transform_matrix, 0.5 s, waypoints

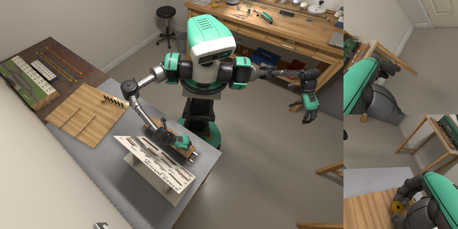R 480 -83 935, -1 4 -100, -24 97 4, 18, tips 14 31 124, 24 64 125, 6 63 125, -10 40 60, -21 40 54. L 240 539 1029, 0 0 -100, -90 -43 1, 96, tips 15 12 123, 21 -106 124, 4 -106 125, -13 -107 122, -28 -104 102. Base. Camera 844 -39 1826, -53 -13 -84, -16 99 -5
right matrix: -0.970 -0.244 -0.013 0.480 -0.244 0.969 0.042 -0.083 0.002 0.044 -0.999 0.935; gripper: 0.018; thumb: 0.014 0.031 0.124; index: 0.024 0.064 0.125; middle: 0.006 0.063 0.125; ring: -0.010 0.040 0.060; little: -0.021 0.040 0.054
left matrix: 0.431 -0.902 -0.005 0.240 -0.902 -0.431 -0.004 0.539 0.002 0.006 -1.000 1.029; gripper: 0.096; thumb: 0.015 0.012 0.123; index: 0.021 -0.106 0.124; middle: 0.004 -0.106 0.125; ring: -0.013 -0.107 0.122; little: -0.028 -0.104 0.102
base: 0.000 0.000 0.000

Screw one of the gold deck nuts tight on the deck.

right matrix: -0.793 0.608 0.033 0.477 0.609 0.793 0.038 -0.081 -0.003 0.051 -0.999 0.936; gripper: 0.004; thumb: 0.018 0.046 0.119; index: 0.023 0.057 0.123; middle: 0.006 0.058 0.123; ring: -0.010 0.041 0.056; little: -0.021 0.041 0.052
left matrix: 0.423 -0.906 -0.007 0.240 -0.906 -0.423 -0.006 0.539 0.002 0.009 -1.000 1.029
